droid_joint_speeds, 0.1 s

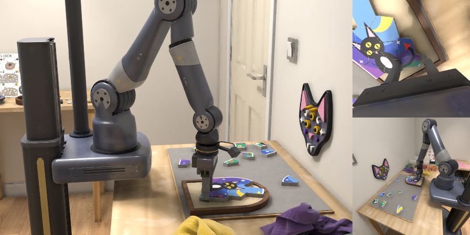R joints 35 44 114 0 22 -16, 330 -192 51, 0 0 -100, -33 -94 0, 57. Torso joints 537. Base. Camera 89 -1400 611, 12 96 -26, 99 -13 -1

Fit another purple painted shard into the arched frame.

[0.00, 0.00, 0.00, 0.00, 0.00, 0.00, 0.41, 0.000, 0.000, 0.000, 0.00]
